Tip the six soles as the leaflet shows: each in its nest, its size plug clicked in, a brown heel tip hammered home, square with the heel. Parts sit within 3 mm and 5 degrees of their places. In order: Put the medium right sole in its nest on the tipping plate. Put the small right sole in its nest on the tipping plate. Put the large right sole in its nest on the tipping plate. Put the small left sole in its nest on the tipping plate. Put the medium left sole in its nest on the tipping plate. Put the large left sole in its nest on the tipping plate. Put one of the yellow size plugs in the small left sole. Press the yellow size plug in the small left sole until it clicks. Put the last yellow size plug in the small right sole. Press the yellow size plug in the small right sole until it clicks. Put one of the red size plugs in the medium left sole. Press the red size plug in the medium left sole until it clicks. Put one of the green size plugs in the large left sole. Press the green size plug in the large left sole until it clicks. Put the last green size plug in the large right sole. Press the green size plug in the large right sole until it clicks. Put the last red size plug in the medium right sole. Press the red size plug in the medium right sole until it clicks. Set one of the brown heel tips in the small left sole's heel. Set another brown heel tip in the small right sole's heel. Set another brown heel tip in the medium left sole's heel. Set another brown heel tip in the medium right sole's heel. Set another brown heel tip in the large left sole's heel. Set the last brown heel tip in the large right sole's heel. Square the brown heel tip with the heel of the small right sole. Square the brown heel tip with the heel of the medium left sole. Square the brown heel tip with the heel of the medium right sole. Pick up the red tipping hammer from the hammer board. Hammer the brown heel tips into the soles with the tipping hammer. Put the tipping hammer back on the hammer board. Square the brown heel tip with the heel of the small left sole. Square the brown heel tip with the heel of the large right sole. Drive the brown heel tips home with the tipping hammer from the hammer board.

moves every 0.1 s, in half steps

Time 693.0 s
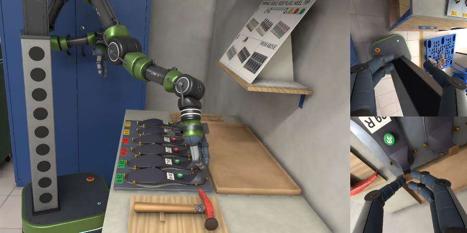C519 R533601465535593506525484596005t500486645i512512647m488505645e458531539 L412580655516591461496461408058t500539646i512463647m488463647e319546678

R497502501
R497502501
R497504501
R497506501
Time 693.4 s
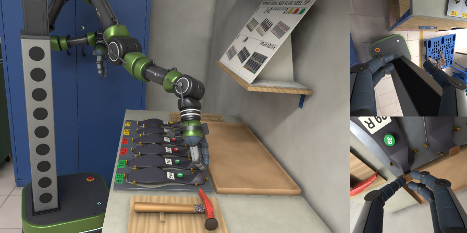C519 R533601465535593506525484596005t500486645i512512646m488505645e458531539 L412580655516591461496461408058t500539646i512463647m488463647e319546678

R497508501
R497498501
hold
hold
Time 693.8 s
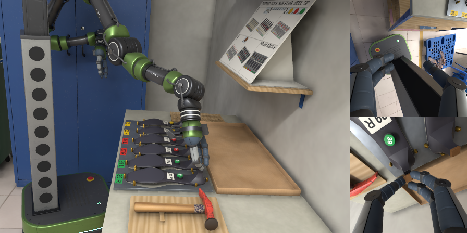C519 R533601465535593506525484596005t500486645i512511646m488505645e458531539 L412580655515591461496461408058t500539646i512463647m488463647e319546678

hold
R499496502
hold
R499496502
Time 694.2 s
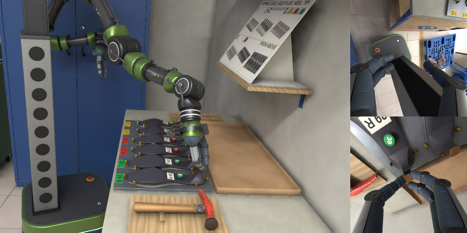C519 R533601465535593506525484596005t500486645i512511646m488505645e458531539 L412580655516591461496461408058t500539646i512463647m488463647e319546678

R497492501
R499488504498500506500
R499490504495500524500
R502492505492500542500
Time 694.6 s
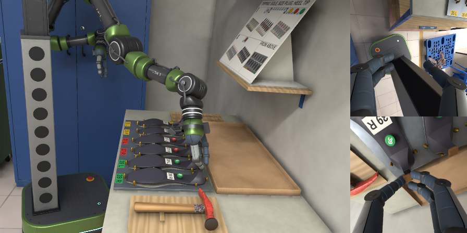C519 R533600465529595505526487596005t500486645i512511646m488505645e459530539 L412580655516591461496461408058t500539646i512463647m488463647e319546678

R500494504494500538500
R500494504
hold
hold
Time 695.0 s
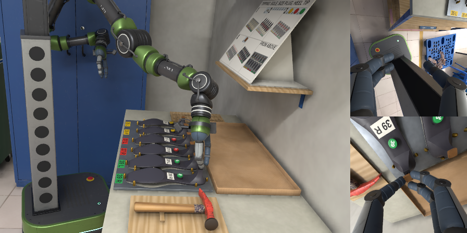C519 R533600466516599503527493596005t500486645i512511646m488505645e466522537 L412580655515591461496461408058t500539646i512463647m488463647e319546678

hold
hold
hold
hold
R497498501500498500500
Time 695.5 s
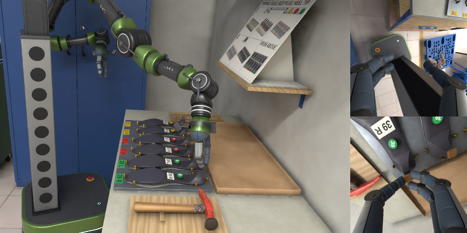C519 R533600466516599503527493596005t500486645i512511646m488505645e467522537 L412580655515591461496461408058t500539646i512463647m488463647e319546678

R497500501500496500500
hold
R496502500
R497502501
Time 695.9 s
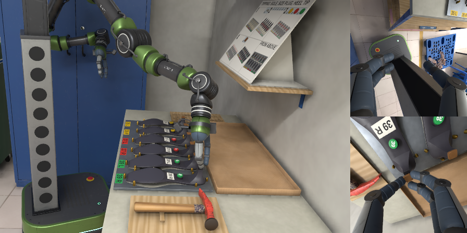C519 R533600466515599503526493596005t500486645i512511646m488505645e467522537 L412580655516591461496461408058t500539646i512463647m488463647e319546678

R497502501
R497502501
R497502501
R497502501
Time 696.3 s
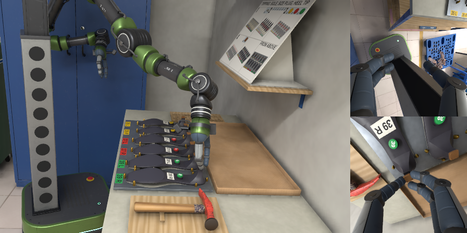C519 R533601466516599503525493596005t500486645i512511646m488505645e467522537 L412580655515591461496461408058t500539646i512463647m488463647e319546678

R497502501
R497504501
R497506501
R497508501
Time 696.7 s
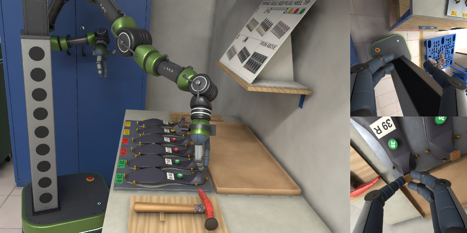C519 R533602466515599503525493596005t500486645i512511646m488505645e467521536 L412580655516591461496461408058t500539646i512463647m488463647e319546678

R497508501
R497506501
hold
hold
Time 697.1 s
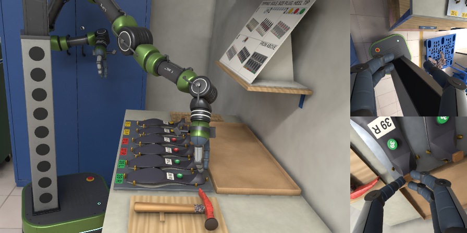C519 R533604466515599503526493596005t500486645i512511646m488505645e468520536 L412580655516591461496461408058t500539646i512463647m488463647e319546678

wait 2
Rt500502499i500496499
Rt500499500i500501500
Rt500498500i500502500m500502500
Rt500497500i500503500m500504500
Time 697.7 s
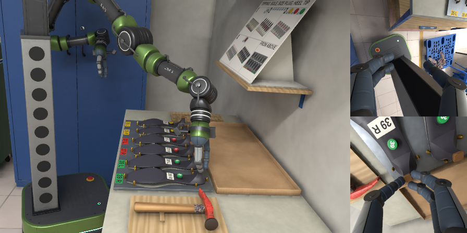C519 R533604466515599503526493596007t500485645i512513647m488505645e468520536 L412580655515591461496461408058t500539646i512463647m488463647e319546678

Rt500496500i500503500m500505500
Rt500495500i500505500m500510501
Rt500498500m500510501
Rt500499500m500508501
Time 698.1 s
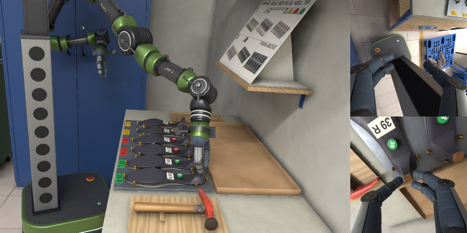C519 R533604466515599503526493596019t500480645i512517647m488514645e468520536 L412580655515591461496461408058t500539646i512463647m488463647e319546678

Rm500505501
hold
R496482505
R493458512499500502500
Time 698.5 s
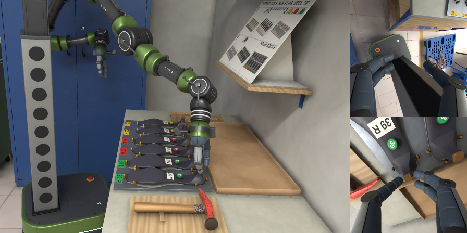C519 R533603466515599503526493596021t500480645i512519647m488518646e468521536 L412580655515591461496461408058t500539646i512463647m488463647e319546678

R482450540500500506500
R465458579498500512500
R450474612498500516500
R441484629496502520500
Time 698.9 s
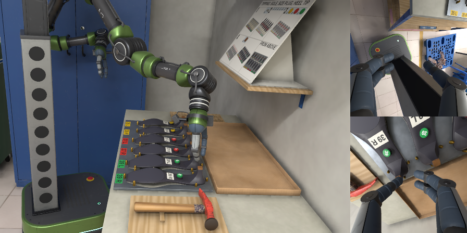C519 R529597475511599502526496597022t500480645i512519647m488518646e461533546 L412580655515591461496461408058t500539646i512463647m488463647e319546678

R445488625496502520500
R452492606498502516500
R465494574499500513500
hold
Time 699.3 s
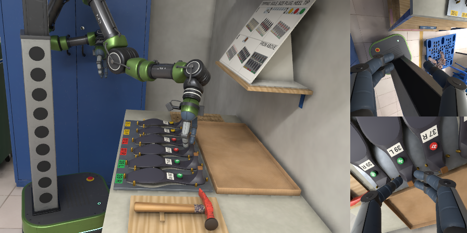C519 R522595491502600500527500596022t500480645i512519647m488518646e454543558 L412580655515591461496461408058t500539646i512463647m488463647e319546678

R490498520
hold
hold
R497498501
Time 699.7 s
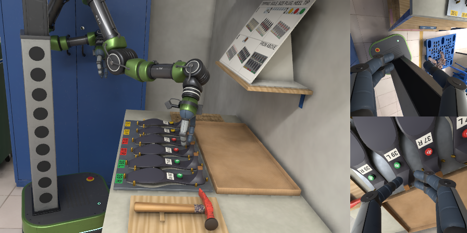C519 R520596495500600500526500596022t500480645i512519647m488518646e453544559 L412580655515591461496461408058t500539646i512463647m488463647e319546678

B499499499
B495491491
B488477477
B481464463
